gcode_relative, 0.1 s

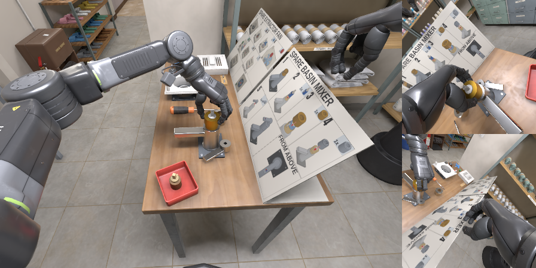R 522 -192 333, 0 0 -100, 87 49 0, 10, tips 15 34 124, 24 60 125, 6 59 125, -10 41 66, -22 39 59. L 522 89 141, 0 0 -100, 7 100 0, 40, tips 15 -19 124, 24 -75 125, 6 -75 125, -10 -43 56, -22 -42 51. Base. Head 13 46. Camera 86 19 548, 65 16 -74, 23 -97 -1

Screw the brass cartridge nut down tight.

T1 G91 G1 X0.1 Y-0.4 Z-0.1 A0.0 B0.0 C0.0 S10.1
T2 G91 G1 X-0.1 Y0.1 Z0.4 A-0.1 B0.1 C-8.8 S25.6
T2 M100 (thumb) 0.8 1.2 0.1
T2 M100 (index) 0.1 -1.3 0.1
